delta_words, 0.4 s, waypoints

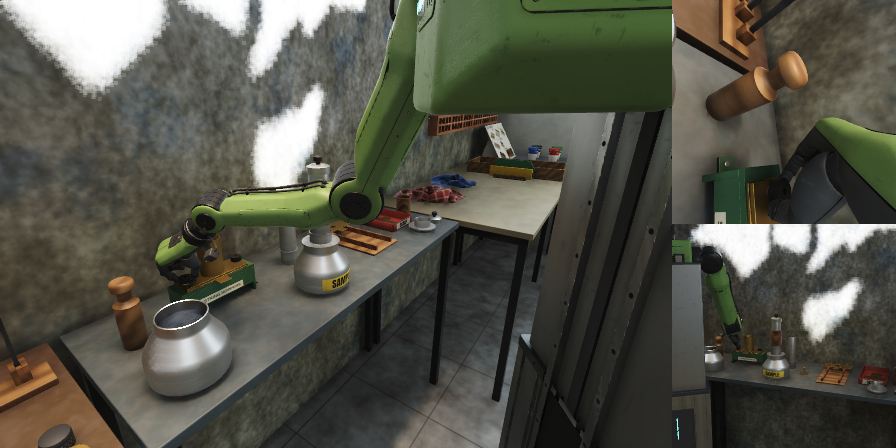R -353 381 707, -5 89 46, -99 0 -11, 9, tips 15 31 123, 15 66 125, 6 44 70, -10 40 61. Base. Camera 480, -1 34 94, 100 2 0

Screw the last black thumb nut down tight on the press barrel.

R left 2 up 1 tipnear 12 cw 16 close 9t506542477i509456475m500500495r500501495
